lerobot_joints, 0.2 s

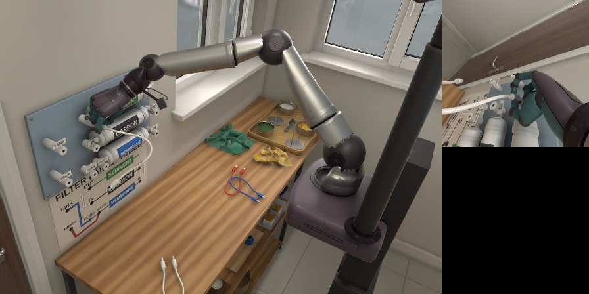R joints 7 50 41 65 12 34 -90, 705 289 499, 45 13 -88, 5 98 18, 2, tips 16 33 107, 27 55 108, 6 45 63, -10 43 55, -22 42 50. Torso joints 900. Camera -39 939 1108, 38 -73 -57, -85 -51 9
{"j1.pos": 6.6, "j2.pos": 50.3, "j3.pos": 41.4, "j4.pos": 65.0, "j5.pos": 12.5, "j6.pos": 33.8, "j7.pos": -90.3, "grip.pos": 2, "thumb_x.pos": 16.2, "thumb_y.pos": 33.4, "thumb_z.pos": 106.6, "index_x.pos": 27.0, "index_y.pos": 54.8, "index_z.pos": 107.6, "middle_x.pos": 6.2, "middle_y.pos": 45.4, "middle_z.pos": 62.7, "ring_x.pos": -10.0, "ring_y.pos": 43.2, "ring_z.pos": 55.4, "little_x.pos": -21.9, "little_y.pos": 41.9, "little_z.pos": 50.4, "t1.pos": 899.6}

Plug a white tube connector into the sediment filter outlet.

{"j1.pos": 6.3, "j2.pos": 50.8, "j3.pos": 41.2, "j4.pos": 64.0, "j5.pos": 12.3, "j6.pos": 34.3, "j7.pos": -90.1, "grip.pos": 0, "thumb_x.pos": 18.7, "thumb_y.pos": 40.9, "thumb_z.pos": 102.8, "index_x.pos": 21.4, "index_y.pos": 45.7, "index_z.pos": 101.2, "middle_x.pos": 6.2, "middle_y.pos": 44.7, "middle_z.pos": 62.6, "ring_x.pos": -10.6, "ring_y.pos": 43.0, "ring_z.pos": 55.5, "little_x.pos": -21.3, "little_y.pos": 41.2, "little_z.pos": 50.4, "t1.pos": 899.6}
